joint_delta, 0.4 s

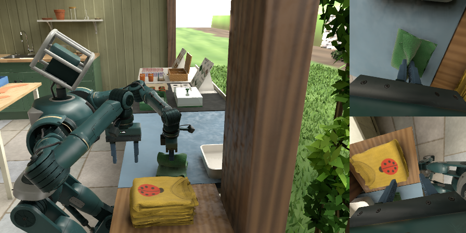R joints 120 75 -85 125 -63 112 -34, 305 -305 1003, 0 0 -100, -100 0 0, 60. L joints 107 -12 -108 60 109 -94 64, 475 -65 880, 2 26 -96, -5 -96 -26, 7. Torso joints 265. Base. Camera 403 -1181 1454, 7 94 -33, 100 -8 -1

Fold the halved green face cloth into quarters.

L495486496484499492500497 B500500500
